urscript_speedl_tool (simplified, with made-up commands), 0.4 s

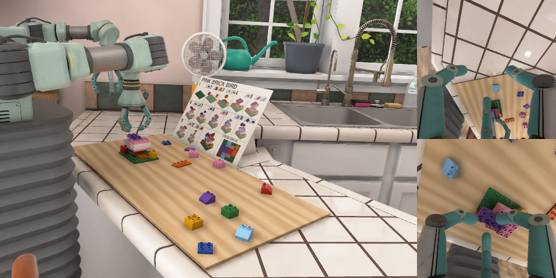R -258 347 1238, 1 100 -2, 60 -2 -80, 37, tips 0 -25 132, 23 14 133, -24 14 133. L -404 248 1477, 0 100 0, 58 0 81, 80, tips 0 48 146, 42 -23 146, -42 -24 146. Base. Camera 442, 1 28 96, 100 -5 0

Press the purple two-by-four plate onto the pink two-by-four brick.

right: speedl(in_tool([-0.001, 0.053, 0.004, 0.04, 0.00, 0.02]), a=5)
right: rq_move(229)
right: set_thumb([0.000, 0.004, -0.004])
right: set_index([-0.013, -0.008, -0.006])
right: set_middle([0.014, -0.008, -0.006])
left: speedl(in_tool([0.000, 0.000, 0.000, 0.00, 0.00, 0.00]), a=5)
left: rq_move(111)
left: set_thumb([0.000, 0.000, 0.000])
left: set_index([0.000, 0.000, 0.000])
left: set_middle([0.000, 0.000, 0.000])
set_base([0.000, 0.000, 0.000])
